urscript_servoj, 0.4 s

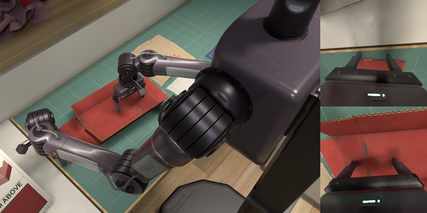R joints 21 -7 -24 64 -20 -85 51, 506 -6 15, 1 0 -100, 11 99 0, 110. L joints 19 9 15 65 -43 -85 -73, 522 334 12, -1 0 -100, 99 -15 -1, 75. Torso joints 820. Base. Camera -75 503 979, 39 -47 -79, -74 -67 3
servoj([0.3613, -0.1294, -0.4215, 1.1200, -0.3409, -1.4836, 0.8892]) # right
rq_move(0) # right
servoj([0.3385, 0.1607, 0.2694, 1.1327, -0.7560, -1.4875, -1.2798]) # left
rq_move(82) # left
set_torso([0.820])
set_base([0.000, 0.000, 0.0000])

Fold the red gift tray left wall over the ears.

servoj([0.3533, -0.1297, -0.4183, 1.0929, -0.3393, -1.4579, 0.8882]) # right
servoj([0.3368, 0.1536, 0.2629, 1.1374, -0.7540, -1.4925, -1.2738]) # left
set_torso([0.819])
set_base([0.000, 0.000, 0.0002])
